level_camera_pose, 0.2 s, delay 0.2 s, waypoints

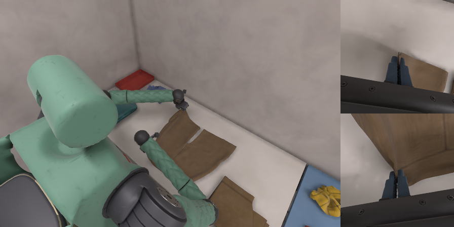R -132 1055 652, 14 97 20, 75 3 -66, 5. L 99 1032 1014, 24 93 30, 75 2 -66, 3. Base. Camera 1124, 0 73 68, 100 0 0
R467764413514597520575503434005 L525758504524593530575502434003 B500500500

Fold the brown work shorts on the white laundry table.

R470757410507597525575511434000 L529749499519592535575510434001 B500501500
